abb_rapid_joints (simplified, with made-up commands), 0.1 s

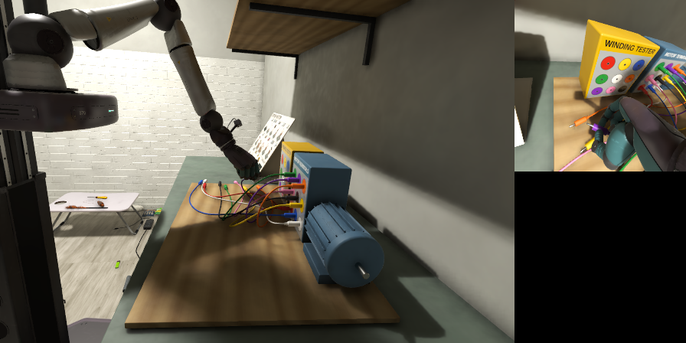R joints -54 66 -21 99 68 -14 18, 534 257 874, 15 28 -95, 84 -55 -3, 0, tips 19 36 107, 19 56 109, 7 45 62, -10 43 55, -22 42 50. Torso joints 828. Base. Camera 557 -652 1154, 0 97 -26, 100 1 6
MoveAbsJ [-53.7,65.8,-21.5,99.0,68.0,-14.0,18.1], v10, fine, tool0;
g_MoveTo 0.0;
Set_thumb [18.7,36.4,106.6];
Set_index [18.6,55.8,108.6];
Set_middle [6.8,45.3,62.1];
Set_ring [-10.5,43.0,55.4];
Set_little [-22.1,42.1,50.4];
Set_torso [827.8];
Set_base [0.0,0.0,0.0];

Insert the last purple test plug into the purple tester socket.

MoveAbsJ [-50.7,65.9,-17.0,94.5,102.1,-20.5,-8.2], v200, fine, tool0;
g_MoveTo 0.4;
Set_thumb [22.7,65.1,83.7];
Set_index [25.6,28.1,84.6];
Set_middle [6.8,45.1,61.4];
Set_ring [-10.2,42.7,55.3];
Set_little [-21.7,42.1,50.4];
